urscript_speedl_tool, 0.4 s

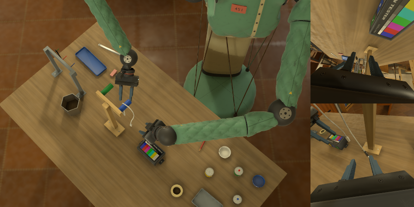R -222 1662 734, -13 62 -78, -99 0 16, 40. L -123 1663 574, -53 73 42, -62 0 -78, 40. Camera 1787, -4 92 39, 100 4 0

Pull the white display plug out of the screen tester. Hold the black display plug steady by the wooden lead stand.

speedl(in_tool([-0.059, -0.020, -0.129, 0.00, 0.00, 0.00]), a=5) # right
rq_move(163) # right
speedl(in_tool([0.032, -0.094, -0.083, 0.24, 0.01, 0.27]), a=5) # left
rq_move(163) # left
